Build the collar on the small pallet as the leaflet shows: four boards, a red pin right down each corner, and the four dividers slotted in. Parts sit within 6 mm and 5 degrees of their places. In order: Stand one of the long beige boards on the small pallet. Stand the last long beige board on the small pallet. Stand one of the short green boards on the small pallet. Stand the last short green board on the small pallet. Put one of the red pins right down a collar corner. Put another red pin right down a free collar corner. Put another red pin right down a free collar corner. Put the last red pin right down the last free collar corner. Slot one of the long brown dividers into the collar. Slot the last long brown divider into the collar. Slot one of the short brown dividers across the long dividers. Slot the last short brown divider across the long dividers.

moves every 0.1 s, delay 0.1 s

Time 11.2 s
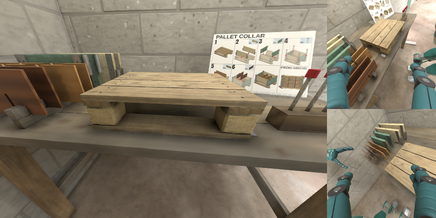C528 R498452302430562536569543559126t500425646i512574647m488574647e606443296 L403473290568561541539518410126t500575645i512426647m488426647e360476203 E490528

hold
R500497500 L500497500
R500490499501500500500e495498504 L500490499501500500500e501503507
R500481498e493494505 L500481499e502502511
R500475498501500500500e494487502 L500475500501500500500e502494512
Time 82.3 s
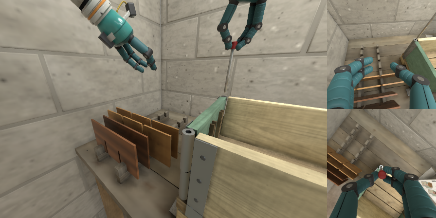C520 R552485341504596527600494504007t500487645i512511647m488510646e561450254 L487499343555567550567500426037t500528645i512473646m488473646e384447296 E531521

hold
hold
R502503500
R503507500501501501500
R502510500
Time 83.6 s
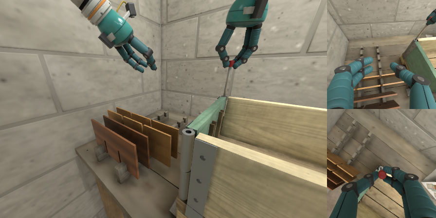C520 R552500341504596528600495504007t500487645i512511647m488510646e568460254 L487499343555567550567500426037t500528645i512473646m488473646e384447296 E531521

R500519500
R500518500
R500520500
R500522500
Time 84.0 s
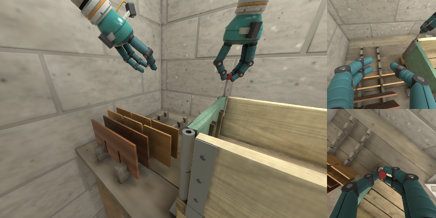C520 R552509341504596528600495504007t500487645i512511647m488510646e570465253 L487499343555567550567500426037t500528645i512473646m488473646e384447296 E531521

R500524500
R500520500
R500515500
R500507500
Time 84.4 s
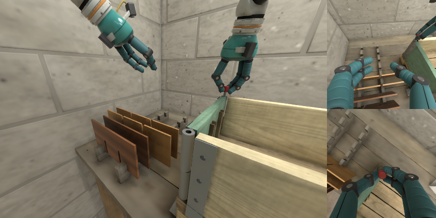C520 R552519341504596528600495504007t500487645i512511647m488510646e571470253 L487499343555567550567500426037t500528645i512473646m488473646e384447296 E531521

hold
R500502500
hold
Rt500511495i500489495m500494497
Rt500504499i500496499m500498500
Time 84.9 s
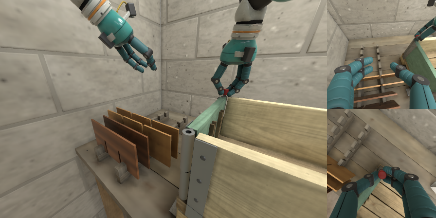C520 R552519341504596528600495504007t500486645i512511647m488509646e571470253 L487499343555567550567500426037t500528645i512473646m488473646e384447296 E531521

Rt500499500i500501500m500501500
Rt500498500i500502500m500502500
Rt500497499i500503499m500504500
Rt500497500i500504500m500505501
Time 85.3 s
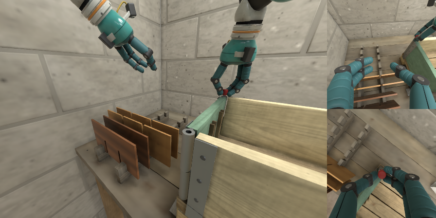C520 R552520341504596528600495504012t500483645i512514647m488510645e571470253 L487499343555567550567500426037t500528645i512473646m488473646e384447296 E531521

Rt500497500i500503500m500505501
Rt500499500m500506501
Rt500501500m500506502
R501501500m500506502
hold
Rm500506502
hold
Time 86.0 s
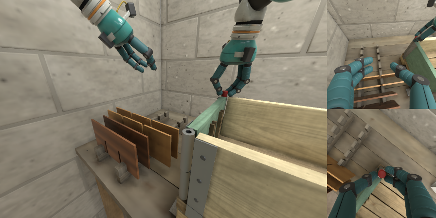C520 R552520341504596528600495504016t500483645i512517647m488514645e571470253 L487499343555567550567500426037t500528645i512473646m488473646e384447296 E531521

R501500500t500497500i500505500m500512502
R501494500t500492500i500508500m500518502
R501485499m500518502
R504474494501499501500m500506500
R509470486i500502500m500497499e520491490
